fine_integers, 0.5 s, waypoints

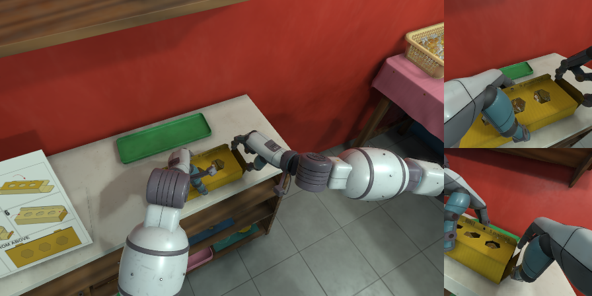R 798 -73 55, 50 28 -82, 85 2 52, 32, tips 19 21 153, 22 92 154, 9 54 93. L 813 78 42, -2 -34 -94, -99 10 -2, 104, tips 19 0 153, 30 -133 152, 6 -116 155. Base. Camera 397 222 782, 51 -29 -81, -51 -86 -1
79811,-7252,5473,19017,20972,8365,3163,1894,2095,15338,2216,9160,15386,868,5437,9296,81281,7834,4203,19178,-21390,3634,10388,1936,-31,15334,2983,-13286,15238,605,-11632,15527,0,0,0

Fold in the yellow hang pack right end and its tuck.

80276,-6871,6384,19112,21418,8250,1131,4023,3739,15149,1775,8654,15401,865,5442,9277,81218,7586,3719,19390,-21280,3775,8867,2695,-2438,15421,2802,-12270,15606,604,-10554,15427,4,2,0
